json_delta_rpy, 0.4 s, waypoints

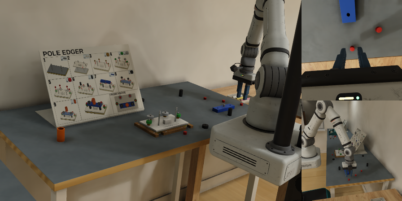R 384 -357 48, 0 1 -100, 100 -10 0, 28. Base. Camera -563 1262 614, 65 -68 -33, -70 -71 8

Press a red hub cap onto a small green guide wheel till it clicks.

{"arm": {"position": {"x": -0.1, "y": -8.0, "z": -5.2}, "rotation": {"roll": -0.3, "pitch": -0.1, "yaw": 0.0}}, "base": {"forward": 0.2, "left": 0.0, "turn_left": 0.0}}
